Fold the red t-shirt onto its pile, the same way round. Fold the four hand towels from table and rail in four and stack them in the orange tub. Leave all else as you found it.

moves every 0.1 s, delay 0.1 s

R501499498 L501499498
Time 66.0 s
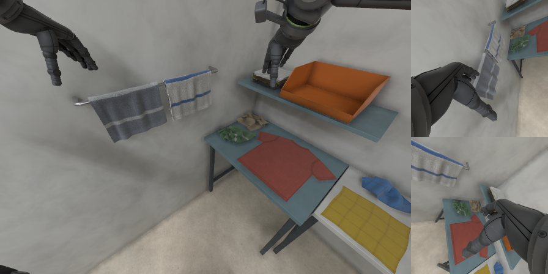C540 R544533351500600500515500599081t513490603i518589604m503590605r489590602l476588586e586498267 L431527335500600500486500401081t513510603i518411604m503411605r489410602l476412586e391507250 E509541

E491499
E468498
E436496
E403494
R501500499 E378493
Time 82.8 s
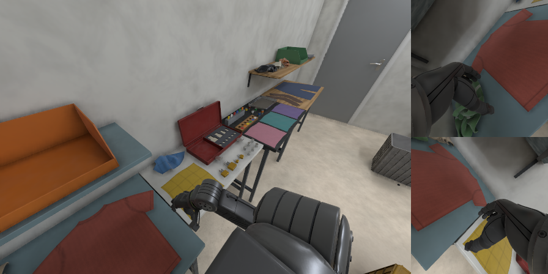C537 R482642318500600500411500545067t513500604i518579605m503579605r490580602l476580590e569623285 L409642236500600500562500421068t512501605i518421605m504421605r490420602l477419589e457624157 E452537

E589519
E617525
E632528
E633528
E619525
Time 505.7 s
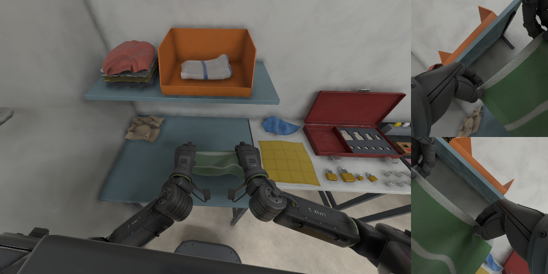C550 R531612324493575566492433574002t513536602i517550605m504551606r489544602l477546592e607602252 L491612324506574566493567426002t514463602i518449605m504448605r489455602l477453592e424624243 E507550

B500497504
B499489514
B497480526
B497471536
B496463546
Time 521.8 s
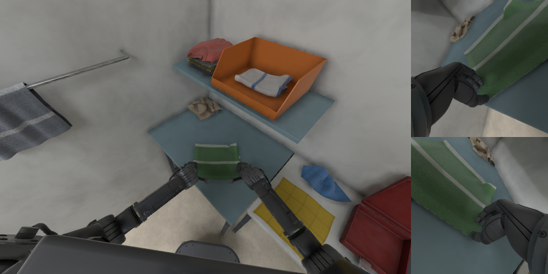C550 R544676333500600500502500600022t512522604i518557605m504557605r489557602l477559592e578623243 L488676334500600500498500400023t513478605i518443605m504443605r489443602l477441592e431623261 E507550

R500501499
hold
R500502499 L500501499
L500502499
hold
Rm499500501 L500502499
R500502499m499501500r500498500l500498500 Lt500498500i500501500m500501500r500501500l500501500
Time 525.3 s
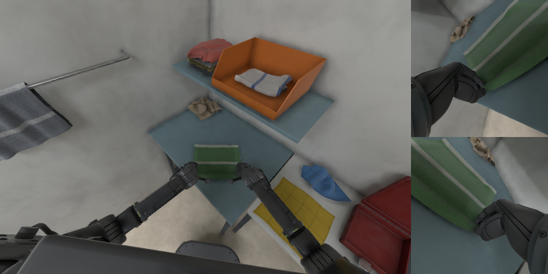C550 R544677334500600500502500600002t514535602i518550605m503549604r489546602l476548592e578623244 L488677334500600500498500400002t514464602i518449605m503451604r489455602l477453592e431623261 E507550

R501483504505499500500l501499500 L500484505506501499500
R501475506507499499500 L500477507508500499500m501504499l500501500
R501471508509500499500 L500472509510500499500r500501500
R500469509510500499500 L500470510511500500500
R500469511511500500500 L499470512511500500500t501489496i500511497m500503499
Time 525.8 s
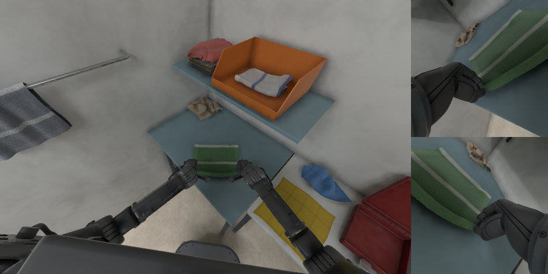C550 R544669336500600508501492600001t514536602i518550605m503549604r489546602l477547592e579623242 L488670337501600509498509400000t514464602i517449605m504453604r489455602l477454592e429623260 E507550

R500470513512500500500 L500470513512500500500
R501471514513500500500 L500470515512500500500t501489495i500511496l500501500
R501471515513500500500 L500471515512500500500t501488495i499512496m500504499r500501500
R500472516513500500500 L500472516512500499500e497497507
R500473518512500500500 L500473517512500499500m500504498l500501500
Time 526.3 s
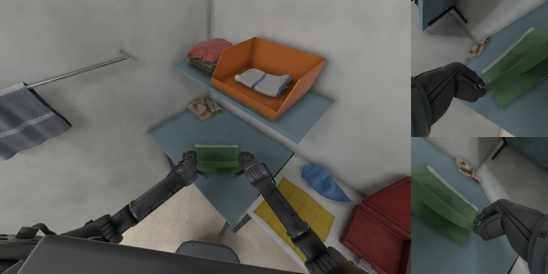C550 R544659341500597523501477597001t514536602i518550605m503549604r489546602l477547592e580623242 L488659342501597523498523403000t514464603i518449606m504453605r489456602l477455592e429623261 E507550

R500475519512500500500t501510496 L500475518512500499500t501487495m500504498r500501500
R500475520512500500500 L500476519512500500500
R500476521512500500500 L500476521512500500500
R500477521511500500500i499491497m501497499 L501477521512500500500
R500483515508500499500 L501483515i500513495m500505498l500501500
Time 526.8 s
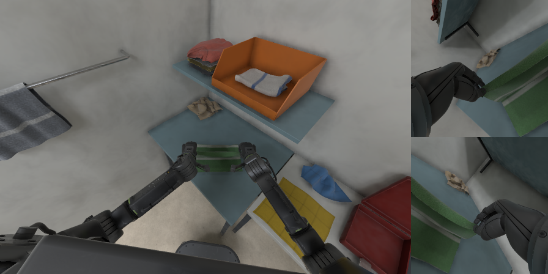C550 R544648351500592540501460592000t514536602i518550605m503549604r489546602l477547592e578623245 L488648352501592540498540408000t514463603i517449606m503453605r489457602l477456592e429621264 E507550

Rr500499500
L500495503r500501500
R500499500501500500500
L500499499501500500500
hold
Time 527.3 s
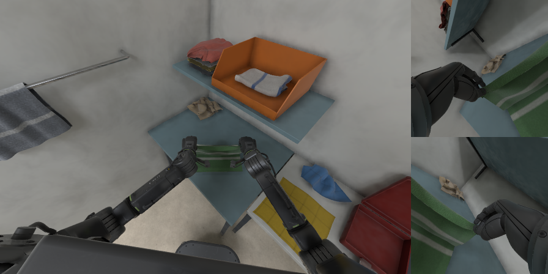C550 R544644354501589545501455589000t514536602i518550605m504548604r489545602l477547592e577623246 L488644355501589545498545411000t513463603i519450606m503453605r489458602l477457592e429621265 E507550

R500499499 L500500499
hold
R500498500501500500500 L500498500
R500492506504500500500 L500492507504500500500
R500485514508501500500 L500485515507500500500
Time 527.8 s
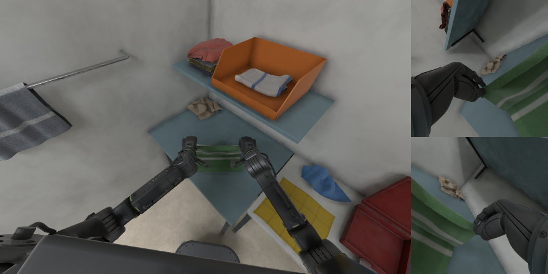C550 R544644355501589545501455589000t514536602i518550605m504548604r489545602l477547592e577623246 L488644355501589546498546411000t513463603i519450606m503453605r489458602l477457592e429621265 E507550

R500483521511501500500e494498512 L500483522510500500500
R500484525511500500500e492498514 L500485526511499500500
R501488527510500500500i499490497e491497517 L500488528510500500500
R501491528509500500500e489497519 L500491529509500500500
R501492530508500500500l500499500 L500492530508500499500
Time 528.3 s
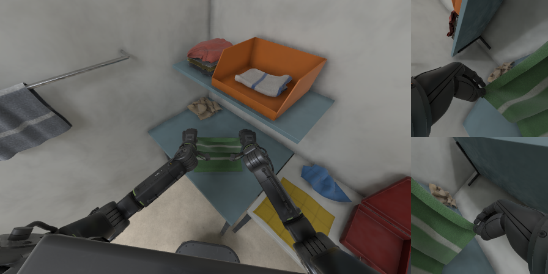C550 R544638365501582557502443582000t514536602i518550605m504548604r489545602l477547592e574622252 L489639366501582557498557418000t513463603i519450606m503453605r489458602l477457592e432620270 E507550

R501494531508500500500 L501494530508500499500
R501494532508500500500t501510496 L501495531508500500500
R501496532507500500500 L501496531507500500500e512493519
R500498531507500500500 L500497531507500500500e512492520
R500500530506500500500 L500500530506500500500
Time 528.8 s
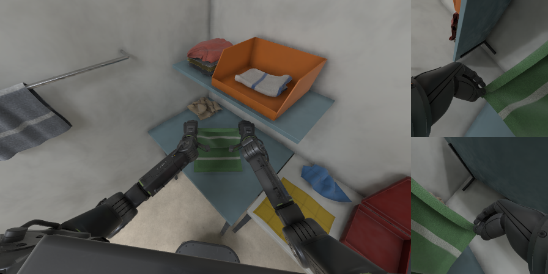C550 R545637378501576565502435576000t514536602i518550605m504549604r489545602l477546592e568620261 L489637379501576565499565424000t513463603i519450606m503453605r489458602l477457592e437618277 E507550

R500504529505500499500 L500505529505500500500
R501508528504500500500t501510496 L501508529504500500500
R501510524503500500500 L500510524503500500500
R500510518 L501509519
R499507510m500496499r500499500 L500506511
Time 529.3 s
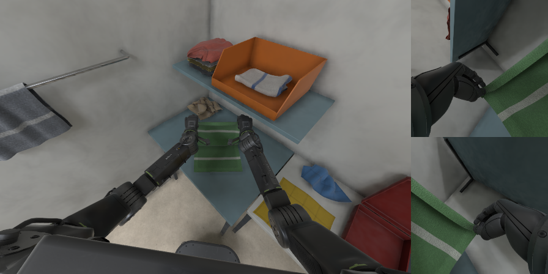C550 R545640390501572569502431572000t514537602i518550606m504549604r489545602l477546592e558616269 L489640391501572569499569428000t513463603i519450606m503453605r489458602l477457592e443615282 E507550

hold
hold
Rt501511496i499489496l500499500
hold
hold
